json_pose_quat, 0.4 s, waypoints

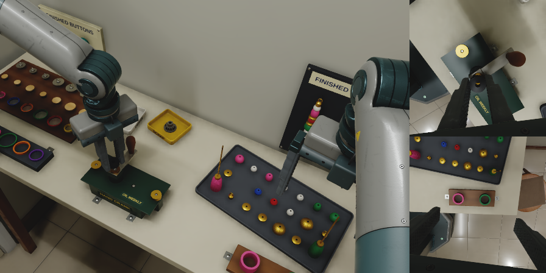R 523 -474 292, 0 0 -100, 0 -100 0, 128. L 483 -29 109, 0 0 -100, 95 -30 0, 26. Camera 136 -456 822, 57 31 -76, 55 -83 7
{"right": {"position": [0.523, -0.474, 0.292], "rotation": [0.000, -1.000, 0.000, 0.001], "gripper": 0.128}, "left": {"position": [0.483, -0.029, 0.109], "rotation": [0.001, -0.806, -0.592, 0.002], "gripper": 0.026}}

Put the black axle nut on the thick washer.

{"right": {"position": [0.523, -0.475, 0.292]}, "left": {"position": [0.483, -0.031, 0.103], "rotation": [-0.001, -0.720, -0.694, -0.001], "gripper": 0.017}}
